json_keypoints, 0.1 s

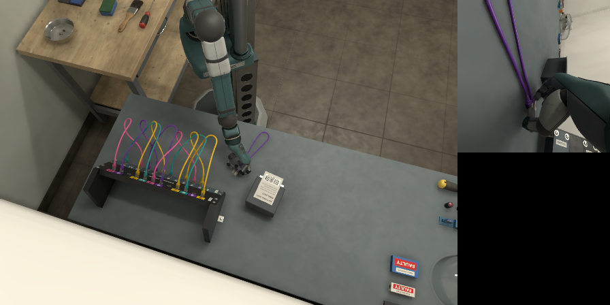R 107 592 846, 50 35 -79, -60 80 -2, 11, tips 17 29 106, 18 65 107, 7 45 62. Base. Camera 202 1003 2090, -7 -37 -93, -95 31 -5
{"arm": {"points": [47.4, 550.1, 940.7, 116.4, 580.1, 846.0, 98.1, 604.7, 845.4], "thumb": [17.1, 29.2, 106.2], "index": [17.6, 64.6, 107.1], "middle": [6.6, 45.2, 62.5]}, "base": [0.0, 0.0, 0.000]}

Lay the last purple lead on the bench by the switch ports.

{"arm": {"points": [47.4, 550.2, 936.7, 117.3, 579.1, 842.0, 97.2, 606.0, 841.4], "thumb": [17.0, 25.7, 107.2], "index": [17.6, 67.6, 107.2], "middle": [6.6, 44.5, 63.1]}}
